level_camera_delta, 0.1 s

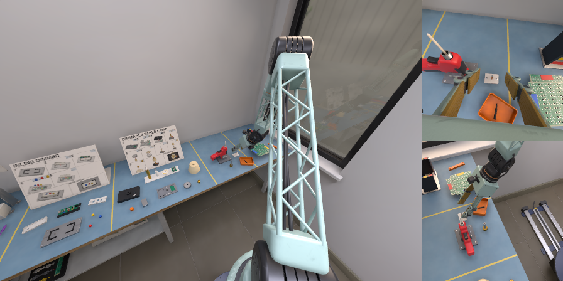R 232 772 935, -24 82 53, 91 0 41, 80. Camera 866, 0 59 81, 100 0 0

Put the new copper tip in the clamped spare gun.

R499500500501500500500
